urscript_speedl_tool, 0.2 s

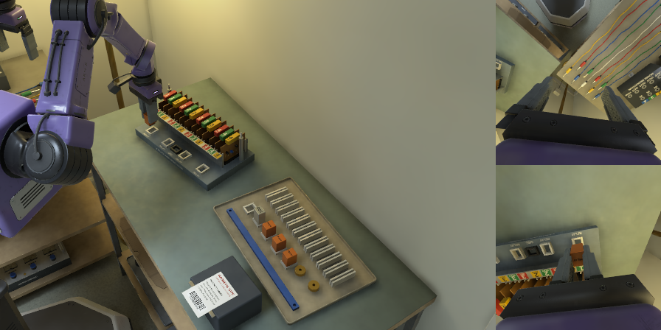R -281 929 1173, 0 100 -1, -70 0 72, 21. L -628 752 1237, 0 100 0, -92 0 40, 94. Base. Camera 1018, 0 69 72, 100 0 0

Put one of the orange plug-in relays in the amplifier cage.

speedl(in_tool([-0.001, -0.004, 0.026, 0.00, 0.00, 0.00]), a=5) # right
rq_move(231) # right
speedl(in_tool([0.000, 0.000, 0.000, 0.00, 0.00, 0.00]), a=5) # left
rq_move(0) # left
set_base([0.000, 0.000, 0.00])
